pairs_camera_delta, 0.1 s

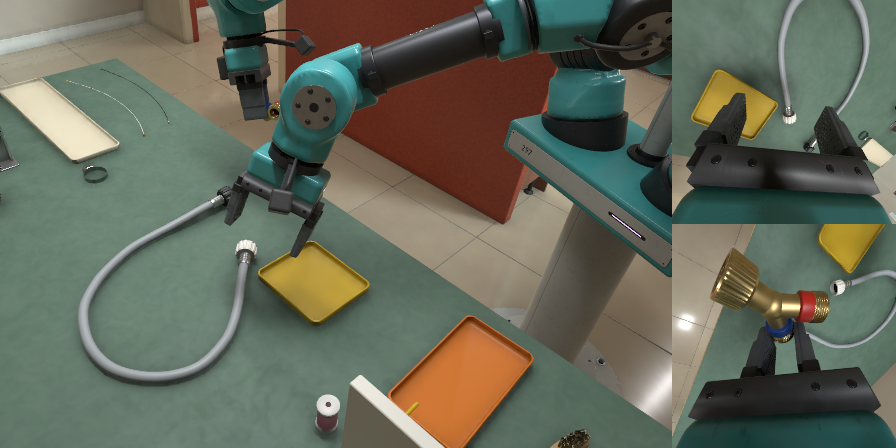R -133 -192 914, 12 92 36, -4 37 -93, 25. L -92 5 721, -39 81 45, -90 -44 3, 85. Camera 617, 6 -77 -64

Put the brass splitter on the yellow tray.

R: position x=+11 y=+44 z=-21 rotation rx=+3.1 ry=-5.2 rz=+5.0 grip=-25 | L: position x=+27 y=+10 z=-40 rotation rx=+0.1 ry=+0.1 rz=-0.1
